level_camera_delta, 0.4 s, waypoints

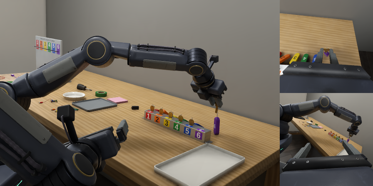R -74 254 611, 9 7 99, 90 -43 -5, 110. L 298 276 1025, 50 71 49, 70 0 -72, 20. Camera 405, 2 24 97, 100 -6 0

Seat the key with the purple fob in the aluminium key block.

R500500500500500500500 L457523459500500500480
